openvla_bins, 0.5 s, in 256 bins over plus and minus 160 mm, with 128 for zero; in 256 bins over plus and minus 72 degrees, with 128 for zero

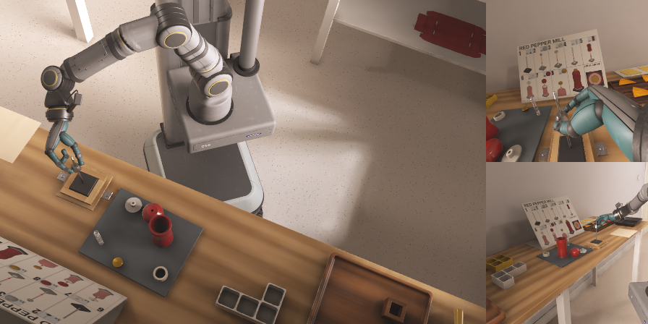R -417 9 1258, 56 78 28, -67 63 -39, 10, tips 13 24 105, 13 55 106, 5 37 57. Base. Camera 1265, 8 -46 -88

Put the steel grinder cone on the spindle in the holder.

123 153 174 128 128 128 0 128 128 128 128 128 128 128 128 128 128 128 128
